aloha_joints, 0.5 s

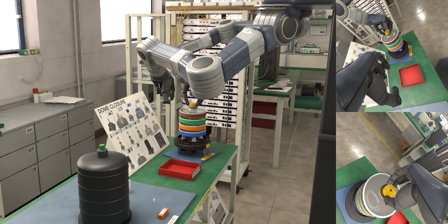R joints 10 83 -110 49 109 -105 -163, 480 -142 247, 0 0 -100, -93 -36 0, 26, tips 15 26 124, 24 66 126, 6 67 125, -10 43 56, -22 42 51. L joints 59 66 -81 91 99 -79 -46, 441 177 315, -14 -3 -99, -23 97 0, 29, tips 16 -16 107, 16 -78 107, 6 -44 74, -10 -40 66, -22 -39 60. Torso joints 769. Base. Camera -111 1341 611, 42 -87 -25, -90 -44 0
[1.027, 1.156, -1.415, 1.588, 1.720, -1.378, -0.811, 0.31, 0.016, -0.016, 0.107, 0.016, -0.078, 0.107, 0.006, -0.044, 0.074, -0.010, -0.040, 0.066, -0.022, -0.039, 0.060, 0.171, 1.446, -1.920, 0.852, 1.901, -1.841, -2.838, 0.27, 0.015, 0.026, 0.124, 0.024, 0.066, 0.126, 0.006, 0.067, 0.125, -0.010, 0.043, 0.056, -0.022, 0.042, 0.051, 0.769, 0.000, 0.000, 0.000]

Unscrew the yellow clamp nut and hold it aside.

[1.028, 1.156, -1.415, 1.590, 1.720, -1.378, -0.810, 0.31, 0.016, -0.016, 0.107, 0.016, -0.078, 0.107, 0.006, -0.044, 0.074, -0.010, -0.040, 0.066, -0.021, -0.039, 0.060, 0.171, 1.445, -1.920, 0.854, 1.901, -1.840, -2.835, 0.35, 0.015, 0.022, 0.124, 0.024, 0.071, 0.126, 0.006, 0.071, 0.125, -0.010, 0.043, 0.057, -0.022, 0.041, 0.053, 0.769, 0.000, 0.000, 0.000]
